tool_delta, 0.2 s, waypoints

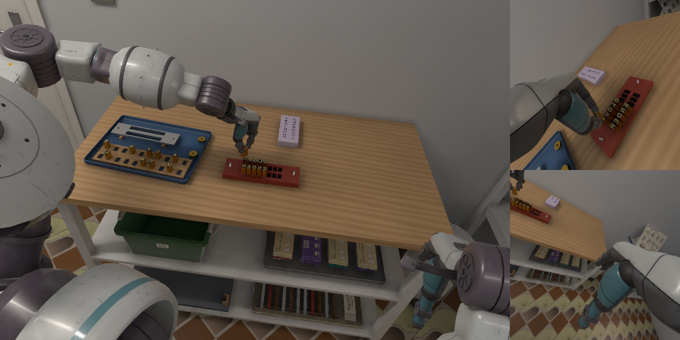R 355 594 328, 0 100 0, 43 0 90, 119, tips 21 -13 152, 30 130 154, 6 130 155. L 11 722 863, 1 100 -2, -60 -1 -80, 1, tips 22 -43 153, 25 -73 155, 8 -56 79. Base. Camera 831, 4 69 72, 100 -6 0

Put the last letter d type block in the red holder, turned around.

R500500500500500500500t500500500 L532480501501499463499t502483495i502517494m500500500 B500500500
